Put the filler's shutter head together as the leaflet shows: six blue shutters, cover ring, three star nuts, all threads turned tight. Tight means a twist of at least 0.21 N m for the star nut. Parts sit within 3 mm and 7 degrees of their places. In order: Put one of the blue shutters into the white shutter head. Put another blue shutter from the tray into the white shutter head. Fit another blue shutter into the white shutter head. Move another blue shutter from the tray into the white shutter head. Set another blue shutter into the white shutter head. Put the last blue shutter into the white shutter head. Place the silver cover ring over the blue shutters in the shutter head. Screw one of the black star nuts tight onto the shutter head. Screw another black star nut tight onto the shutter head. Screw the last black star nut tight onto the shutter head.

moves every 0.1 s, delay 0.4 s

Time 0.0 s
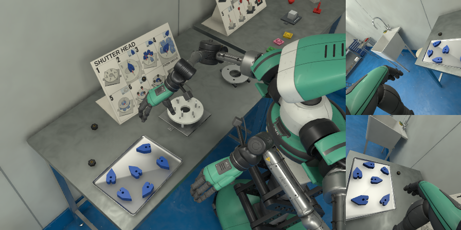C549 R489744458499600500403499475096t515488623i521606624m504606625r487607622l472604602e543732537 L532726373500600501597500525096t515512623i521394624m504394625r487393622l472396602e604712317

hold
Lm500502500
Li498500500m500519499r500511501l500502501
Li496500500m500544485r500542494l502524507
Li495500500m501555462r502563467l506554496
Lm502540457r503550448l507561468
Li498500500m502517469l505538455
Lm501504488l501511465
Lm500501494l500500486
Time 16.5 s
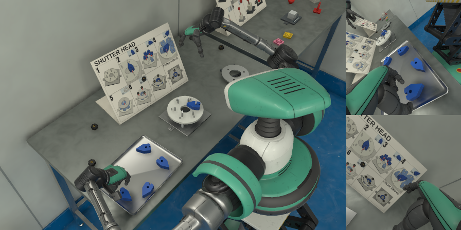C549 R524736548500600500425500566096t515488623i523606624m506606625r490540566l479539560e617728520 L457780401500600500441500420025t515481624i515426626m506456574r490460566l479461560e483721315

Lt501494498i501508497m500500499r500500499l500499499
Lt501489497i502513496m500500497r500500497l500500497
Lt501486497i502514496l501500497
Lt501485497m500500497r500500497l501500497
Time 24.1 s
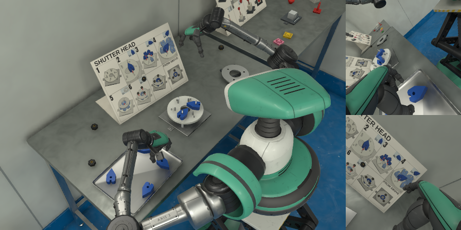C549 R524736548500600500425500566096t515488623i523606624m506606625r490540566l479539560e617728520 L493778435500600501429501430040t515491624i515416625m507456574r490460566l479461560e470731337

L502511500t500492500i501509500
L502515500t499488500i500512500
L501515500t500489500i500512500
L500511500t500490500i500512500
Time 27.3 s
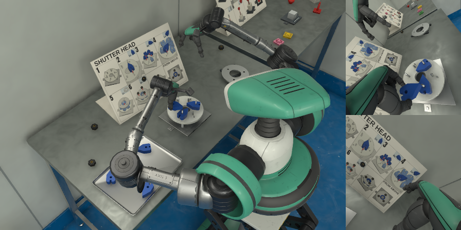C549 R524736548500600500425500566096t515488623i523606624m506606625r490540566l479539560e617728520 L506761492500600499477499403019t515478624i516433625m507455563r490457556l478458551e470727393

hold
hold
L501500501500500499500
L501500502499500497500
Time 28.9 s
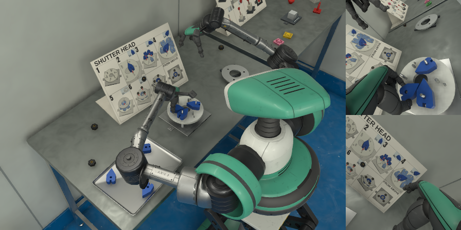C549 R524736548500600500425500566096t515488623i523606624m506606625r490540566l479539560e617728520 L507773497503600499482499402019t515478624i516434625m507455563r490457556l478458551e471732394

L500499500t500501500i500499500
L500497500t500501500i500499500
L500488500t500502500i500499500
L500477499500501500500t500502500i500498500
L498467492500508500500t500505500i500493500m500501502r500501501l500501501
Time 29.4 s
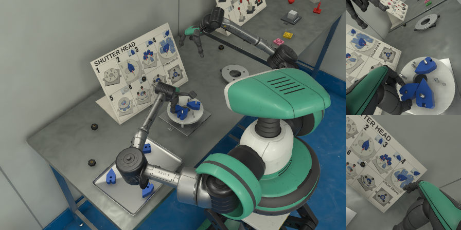C549 R524736548500600500425500566096t515488623i523606624m506606625r490540566l479539560e617728520 L507773496503600499482499402021t515479624i515432625m507455563r490457556l478458551e471732394

L495464481500517500500t500510500i500488500m500501505r500501502l500501504
L490475463500526500500t500510500i500487500m500502507r500502506l500501503
L485491447500532500500t500506500m499501507r500501504l501501506
L483503438499535499500m499500506r500501507l501501504e490509455
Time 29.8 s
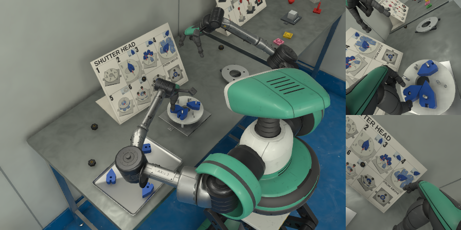C549 R524736548500600500425500566096t515488623i523606624m506606625r490540566l479539560e617728520 L506765495502600498478499402025t515482624i515429626m507455563r490457556l478459551e470729394

L483508437499535499500r500501505l501501504e493509456
L484510437500535499500r500501503e496509460
L484513437499536500500m500500501r500500502e498508463
L483512438499536500500r500500501
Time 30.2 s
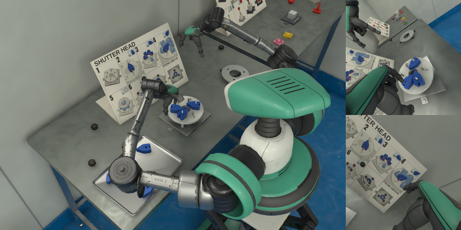C549 R524736548500600500425500566096t515488623i523606624m506606625r490540566l479539560e617728520 L501759476501600499440499420040t515491624i515416626m506457572r490459562l478460557e466730380

L483512438499536499500
L484512437499536499500
L484512437499536500500
L483513437499536500500
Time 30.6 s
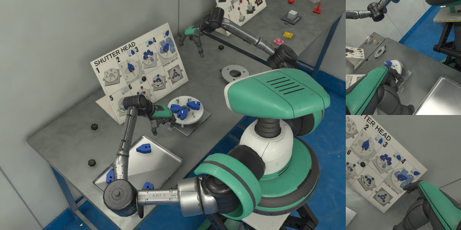C549 R524736548500600500425500566096t515488623i523606624m506606625r490540566l479539560e617728520 L494764451500600499409499459040t515491624i515416626m506457574r490460566l479461559e465733363

L484513439499535499500e506495470
L486514447499531499500
L489515457499525500500
L493517472498517500500
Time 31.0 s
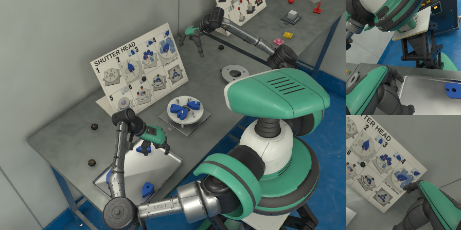C549 R524736548500600500425500566096t515488623i523606624m506606625r490540566l479539560e617728520 L487769425500600500400500508040t515491624i515416626m506457574r490460566l479461559e467734350

L496516485498509500500
L499511494499504500500
hold
hold
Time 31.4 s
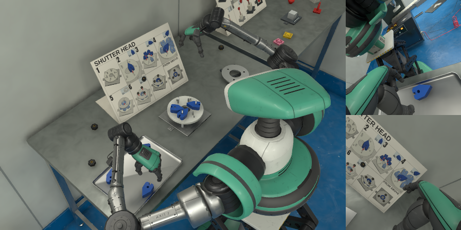C549 R524736548500600500425500566096t515488623i523606624m506606625r490540566l479539560e617728520 L482775408500600500410500543040t515491624i515416626m506457574r490460566l479461559e469733341

L500500500
L500501500t500498500i500502500
L499506501t500492500i500508500
L499512501t500488500i500511500
L500516500t500489500i500512500
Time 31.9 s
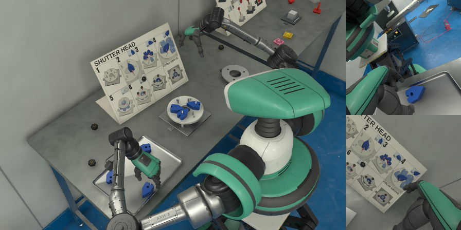C549 R524736548500600500425500566096t515488623i523606624m506606625r490540566l479539560e617728520 L481777406500600500411500546040t515491624i515416626m506457574r490460566l479461559e469733340

L500516500500500501500t500490500i500513500
L500512500t500491500i500512500
L500507500t500497500i500504500
Lt501497499i501506498r500500499
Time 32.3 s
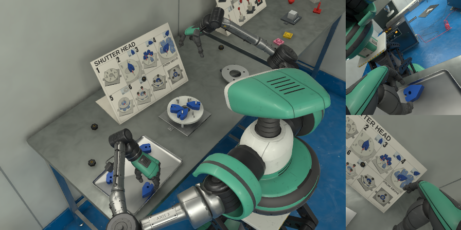C549 R524736548500600500425500566096t515488623i523606624m506606625r490540566l479539560e617728520 L481782407500600500411501546024t515481624i515426626m506457574r490460566l479461559e470735340

Lt501491498i502511497m500500497r500500497l500499498
Lt501487497i502514496l501500497
Lm500500497r500500497l501500497
Lt501485497i501515496m500500497r500500497l501500498
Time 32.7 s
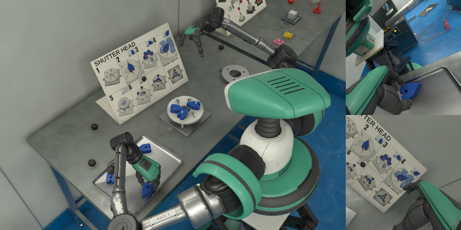C549 R524736548500600500425500566096t515488623i523606624m506606625r490540566l479539560e617728520 L481785407500600499411500546019t515478625i515432626m506457574r490460566l479461559e470736341

Lm500500497r500500497l500500498
Li502515496m500500497r500500497l500500498
hold
L500499500m500500497r500499497l500499498
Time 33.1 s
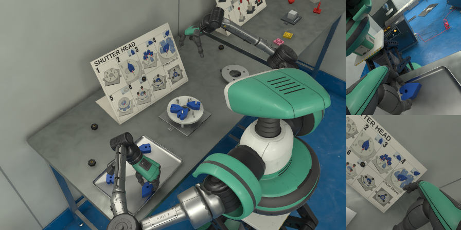C549 R524736548500600500425500566096t515488623i523606624m506606625r490540566l479539560e617728520 L481785407500600500411500546018t515478624i515433626m506456570r490460562l479461556e470736341

L500490500
L500479502500499500500m500500497l500499498
L501471515500496500500r499499498
L502470530500493500500
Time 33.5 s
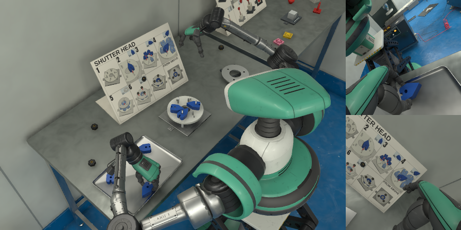C549 R524736548500600500425500566096t515488623i523606624m506606625r490540566l479539560e617728520 L481785407499600499411500546018t515478624i515433626m506456567r491460559l479460554e470736340

L503476547500490500500m500499498r499499499l500499499e489499540
L503484558500488500500
L504489564500487500500
L504491565501486500500r500498499
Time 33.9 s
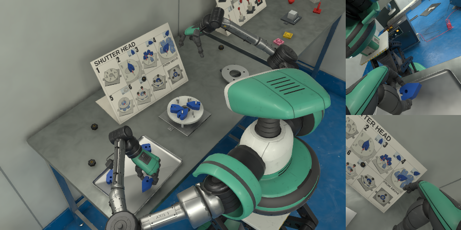C549 R524736548500600500425500566096t515488623i523606624m506606625r490540566l479539560e617728520 L481775412499600500409500541018t515478625i515433626m506456564r490459557l478459552e468735346

L504491564501486501500
L504491564501487501500e505494552
L504491564501487501500e509491552
L504491565501486501500e513490552
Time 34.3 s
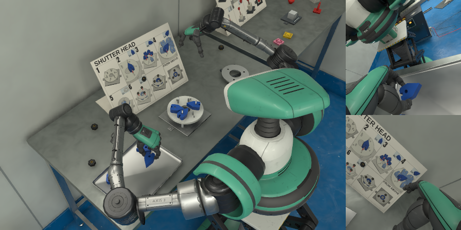C549 R524736548500600500425500566096t515488623i523606624m506606625r490540566l479539560e617728520 L483769438500600499403500524019t515478625i515433626m506455562r490458556l478458551e465736367

L506491564501486501500e517488552
L507490563501486501500e522486551
L513486560502486501500e524484548
L521485556501486501500e527484543
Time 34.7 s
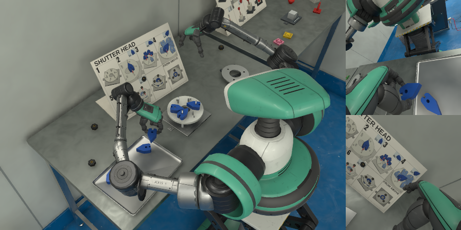C549 R524736548500600500425500566096t515488623i523606624m506606625r490540566l479539560e617728520 L485765464500600499400500505019t515478625i515433626m506455562r490457555l478458551e469732390

L533489550501487501500e526489535
L542493545501487501500e524492527
L541499537502488501500
L534503529502490501500
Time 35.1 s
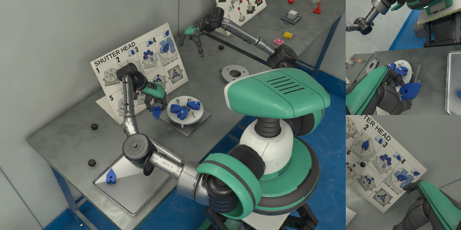C549 R524736548500600500425500566096t515488623i523606624m506606625r490540566l479539560e617728520 L491760489500600499401500486019t515478625i515433626m506455562r490457555l478458551e480726410

L523508520501493500500e510497510
L514510513501496500500e506494505
L505507506
hold
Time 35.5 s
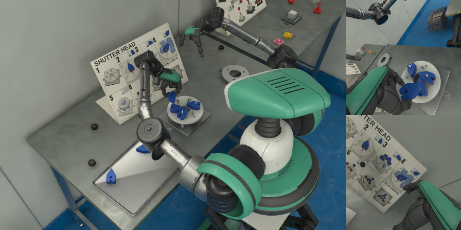C549 R524736548500600500425500566096t515488623i523606624m506606625r490540566l479539560e617728520 L507759505500600499405499470019t515478625i515433626m506455562r490457555l478458551e489724420

hold
hold
L501499500498500499500
L502500500496501498500
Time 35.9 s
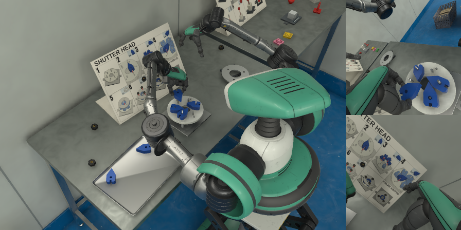C549 R524736548500600500425500566096t515488623i523606624m506606625r490540566l479539560e617728520 L511762508500600500406500466019t515478625i515433626m506455562r490457555l478458551e491723421

L502501500496501498500e509495507
L501503500
L500506500
L500510499e498500499
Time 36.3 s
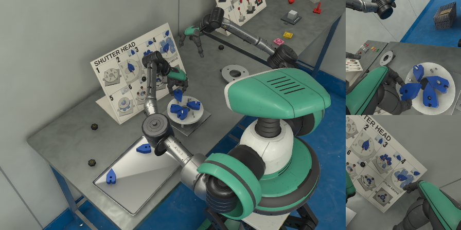C549 R524736548500600500425500566096t515488623i523606624m506606625r490540566l479539560e617728520 L511762508501600497406500467019t515478625i515433626m506455562r490457555l478458551e492722423

L499513499e498499498
L499515500
L500516500
L501516500
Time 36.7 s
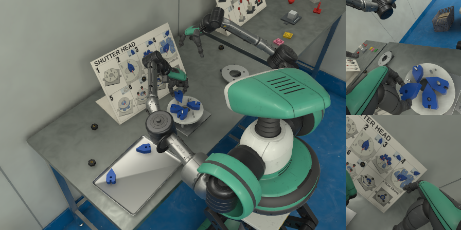C549 R524736548500600500425500566096t515488623i523606624m506606625r490540566l479539560e617728520 L511765508502600495406500467019t515478625i515433626m506455562r490457555l478458551e493722424

L500512499
L500508499
hold
hold
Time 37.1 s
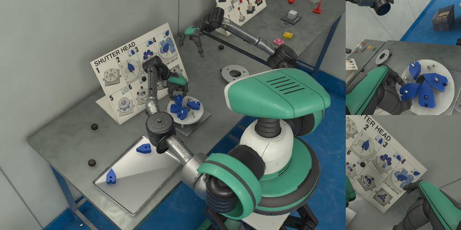C549 R524736548500600500425500566096t515488623i523606624m506606625r490540566l479539560e617728520 L511771508502600495406500467019t515478625i515433626m506455562r490457555l478458551e493724423

hold
Lt501489498i501511498
L500499500t500496499i500504499
L500498500t500501500i500499500
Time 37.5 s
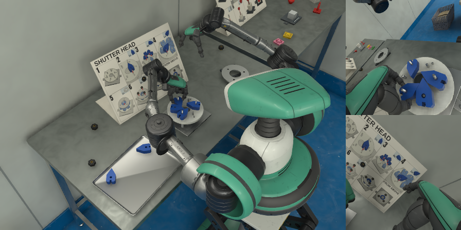C549 R524736548500600500425500566096t515488623i523606624m506606625r490540566l479539560e617728520 L511773508502600495406500467019t514478624i515433626m506455562r490457555l478458551e493725423

L500496500t500501500
L500488500t500502500i500498500
L500478499500498500500t500502500i500498500
L496468492501491500500t500505500i500493500m500500502r500501501l500501501e477484481
L490465483501483500500t500510500i500489500m500501506r500501502
L481475469501476501500t500511500i500487500m500502507r500502506l501502505
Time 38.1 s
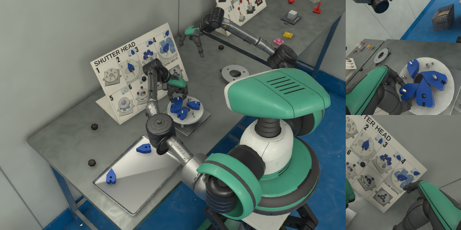C549 R524736548500600500425500566096t515488623i523606624m506606625r490540566l479539560e617728520 L511772508502600495406500467021t514479625i515431626m506455562r490457555l478458551e493724423

L476487459501472501500t501506500m500501507r500501504l501501504
L473498451501469500500m500500506r500501506l501502504e458492426
L473504447501466500500r500501505l500500504e468489423
L472511445501465500500e478491422
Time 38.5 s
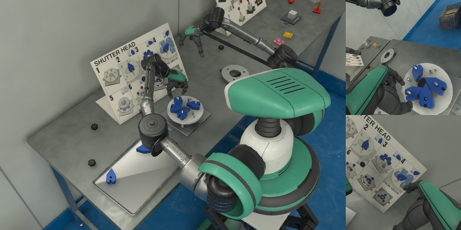C549 R524736548500600500425500566096t515488623i523606624m506606625r490540566l479539560e617728520 L509760503502600496412500452033t514487625i515422626m506456566r490458557l478459552e480718411

L473516445501464501500l501500502
L473521446500464501500m500500501r500500501l501500501
L473522447500464501500
L476522454500468500500
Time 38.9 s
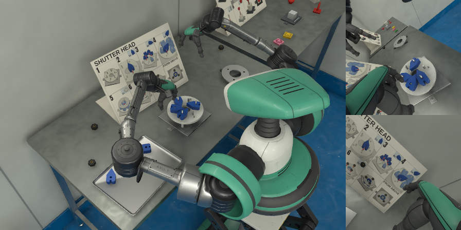C549 R524736548500600500425500566096t515488623i523606624m506606625r490540566l479539560e617728520 L497760483502600499443500418040t515491625i515415626m506457573r490460564l478461558e465714379

L480522462500472500500
L486522474499480501500
L492519486499488501500e502503488
L497513494499495500500
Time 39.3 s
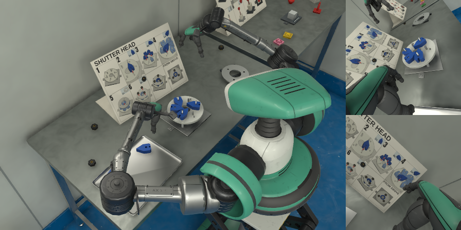C549 R524736548500600500425500566096t515488623i523606624m506606625r490540566l479539560e617728520 L485769462500600501491501400040t515491625i515415626m506457574r490460566l479461559e465715352

L499506498499498500500
hold
hold
L500501500i500498500
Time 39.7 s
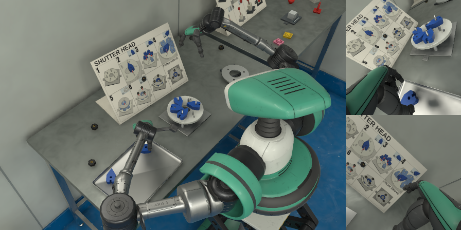C549 R524736548500600500425500566096t515488623i523606624m506606625r490540566l479539560e617729520 L480777452500600501516501401040t515491625i515415626m506457574r490460566l479461559e466717345

L500506501t500495500i500504500
L500511501t500489500i500510500
L500515500500499500500t500489500
L500516500t500490500i501511500
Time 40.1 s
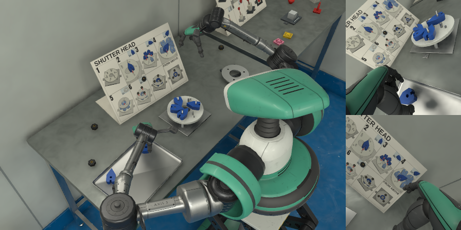C549 R524736548500600500425500566096t515488623i523606624m506606625r490540566l479539560e617729520 L480778452500600500517500401040t515491625i515415626m506457574r490460566l479461559e466717346

L501513500t500491500i501512500
L501507500t500490500i501513500
Lt500499499i500503499
Lt500495498i500507498m500500499r500500499
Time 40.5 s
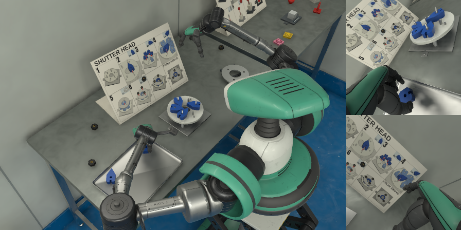C549 R524736548500600500425500566096t515488623i523606624m506606625r490540566l479539560e617729520 L480783452500600500518500402025t515481625i515424626m506457574r490460566l479461559e466719347

Lt501490497i501512496m500500497r500500497l500500498
Lt502486497i502514496
Lm500500497r500500497l501500497
Li502514497m500500497r500500497
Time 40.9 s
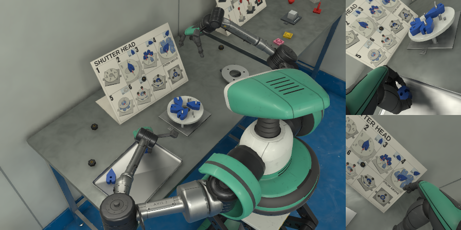C549 R524736548500600500425500566096t515488623i523606624m506606625r490540566l479539560e617729520 L480785452500600500518500402019t515477625i515430626m506457574r490460566l479461559e466720347

Lt501486497m500500497l501499498
Lm500500497r500500497l500500498
L500499500
L500491500m500500497r500499497l500500498
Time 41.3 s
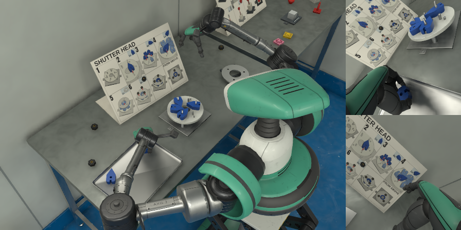C549 R524736548500600500425500566096t515488623i523606624m506606625r490540566l479539560e617729520 L480785452500600500518500402017t515477624i516432625m506457571r490460562l479461557e466720347

L501480501
L506468509500497500500m500500497r500499498l500499498
L513462518500493500500e497483522
L522463531500489500500m500499498r500499498e495479540
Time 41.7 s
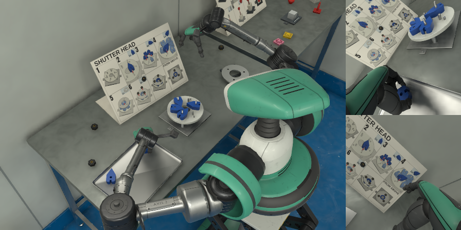C549 R524736548500600500425500566096t515488623i523606624m506606625r490540566l479539560e617729520 L480785452500600500518500402018t515477624i516432626m506457567r490460559l479461554e466719347

L529466540500486501500
L533472545500485500500t502486497m500499499r499499499l500499499
L534474546501485500500
L535479547501485500500e513483567
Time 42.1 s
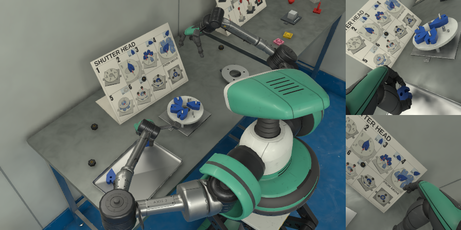C549 R524736548500600500425500566096t515488623i523606624m506606625r490540566l479539560e617728520 L484772457500600500524500403018t515477624i516432626m506457564r490459557l478460552e465713355

L536484548500485500500e521483569
L537491549500485500500e528490569
L538497549501486501500e534496566
L538501549501486501500e540499562
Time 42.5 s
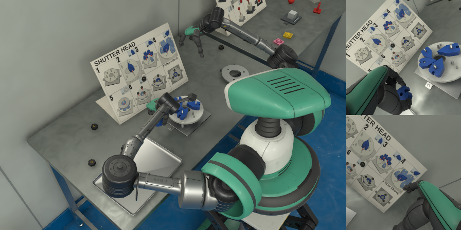C549 R524736548500600500425500566096t515488623i523606624m506606625r490540566l479539560e617728520 L497761475500600500544500410018t515477624i516432626m506455563r490458556l478459551e467707382

L536503548501486500500
L531509540501487500500e540515546
L524515529501490500500e531526534
L513518517501493500500e519528521
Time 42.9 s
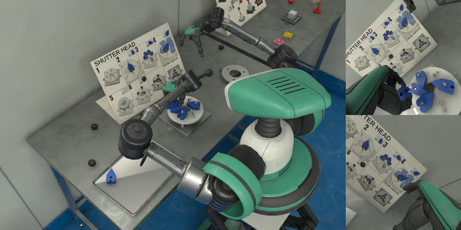C549 R524736548500600500425500566096t515488623i523606624m506606625r490540566l479539560e617728520 L512758495500600499562500422018t515477624i516432626m506455563r490458556l478459551e481704409

L505517507e508520509
L500511501
hold
hold
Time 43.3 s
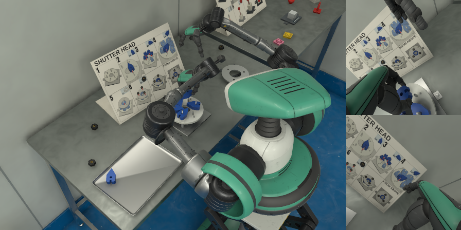C549 R524736548500600500425500566096t515488623i523606624m506606625r490540566l479539560e617728520 L524762511500600499575499433018t515477624i516432626m506455563r490458556l478459551e495712424

hold
L500503499498501502500
L499506498497502503500e502507502
L499507498498502503500e501511502
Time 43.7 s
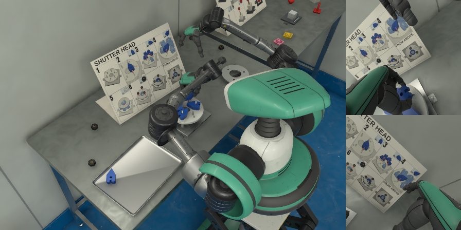C549 R524736548500600500425500566096t515488623i523606624m506606625r490540566l479539560e617728520 L525766512500600500576500435018t515477624i516432626m506455563r490458556l478459551e495714424

L499507499e500511501
L499508499e500508501
L500509499
L500510500
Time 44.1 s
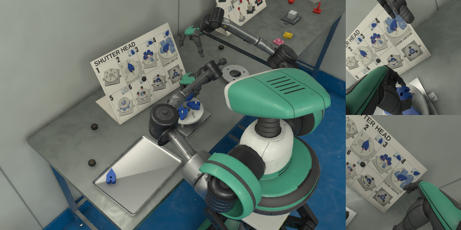C549 R524736548500600500425500566096t515488623i523606624m506606625r490540566l479539560e617728520 L524768511497600498575500433018t515477624i516432626m506455563r490458556l478459551e495717425

L500509500
L500508500
L500506499e500508500
L500503500e501508501
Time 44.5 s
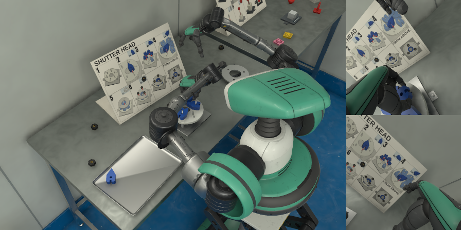C549 R524736548500600500425500566096t515488623i523606624m506606625r490540566l479539560e617728520 L524772511497600498574501433018t515477624i516432626m506455563r490458556l478459551e495720425

L500502500499500500500
hold
hold
Lt501490498i501511497r500499500
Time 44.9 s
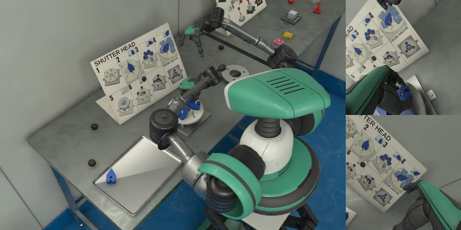C549 R524736548500600500425500566096t515488623i523606624m506606625r490540566l479539560e617728520 L524774511497600498574501433018t516476624i516432626m506455563r490458556l478459551e495722425

L499501500t500497499i500504499
L498500501t500501500i500499500r500501500
L497497502t500501500r500501500
L497488501t500501500i500497500
L497478499500501500500t500501500i500497500
